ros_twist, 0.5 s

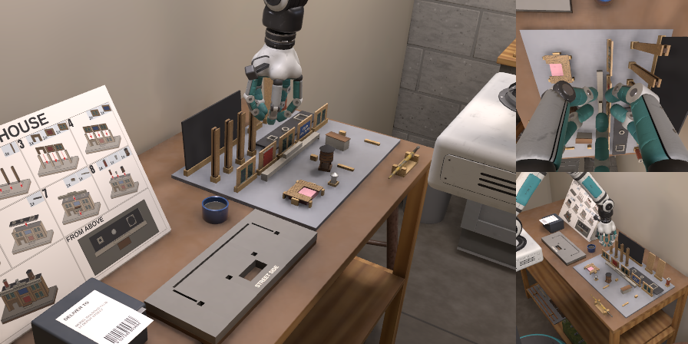R 575 -51 171, 7 2 -100, 60 -80 3, 26, tips 0 -23 146, 19 -6 146, 12 16 146, -12 16 146, -19 -6 146. Base. Camera -16 952 690, 45 -74 -49, -84 -54 4

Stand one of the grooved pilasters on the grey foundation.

twist: {linear: {x: 0.061, y: 0.050, z: 0.012}, angular: {x: -0.05, y: 0.01, z: 0.71}}
gripper: {position: 0.028}
thumb: {thumb_x: 0.000, thumb_y: 0.000, thumb_z: 0.000}
index: {index_x: 0.000, index_y: 0.000, index_z: 0.000}
middle: {middle_x: 0.000, middle_y: 0.000, middle_z: 0.000}
ring: {ring_x: 0.000, ring_y: 0.000, ring_z: 0.000}
little: {little_x: 0.000, little_y: 0.000, little_z: 0.000}
cmd_vel: {linear: {x: 0.000, y: 0.000}, angular: {z: 0.000}}
